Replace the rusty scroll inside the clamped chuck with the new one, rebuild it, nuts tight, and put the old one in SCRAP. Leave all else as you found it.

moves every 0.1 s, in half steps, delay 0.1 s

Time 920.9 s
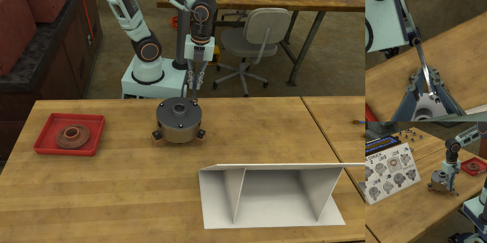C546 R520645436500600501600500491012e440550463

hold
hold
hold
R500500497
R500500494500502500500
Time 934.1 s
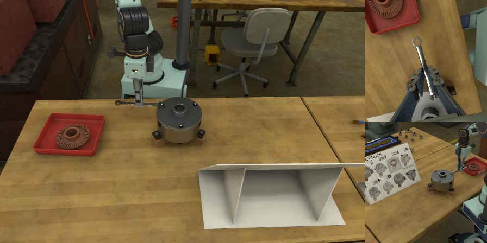C546 R471645410498600497507503600012e439549491

R510500543506540498500e472512510
R513500544507540496500e478510508
R512500537507528496500e488504505
hold
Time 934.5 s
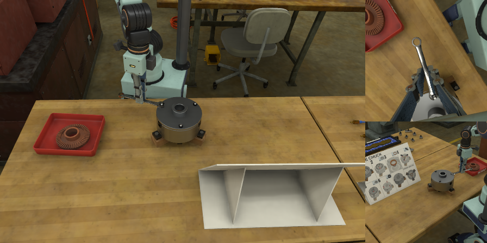C546 R471645415497600497531504595013e435550493

hold
hold
R505500512506496498500
R503500503506490498500
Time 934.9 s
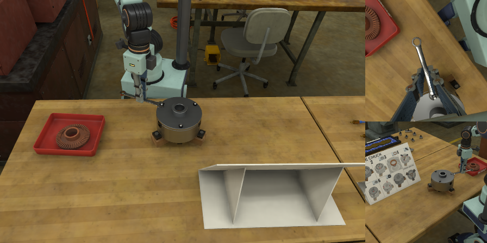C546 R472645416497600498535503594013e435550493

R499500496506486498500
R497500490504484499500
R494500492
R489500496
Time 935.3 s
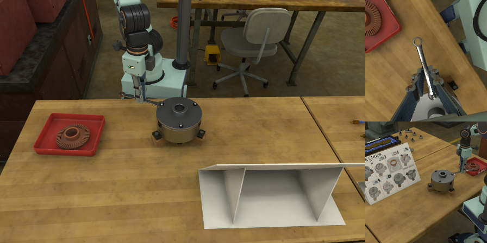C546 R471645414499600501527500596012e436550490

R483500499
R483496499
R489476499
R497454497498496501500
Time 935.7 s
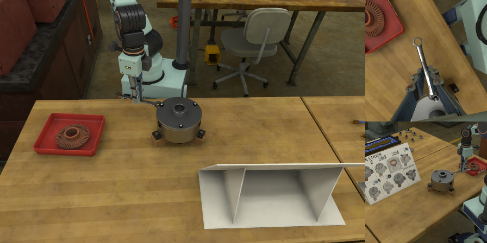C546 R468645414499600501526500597012e434550491

R506432492500484500500
R513424481502468499500
R531438459502452499500
R550460435500440500500e543478433
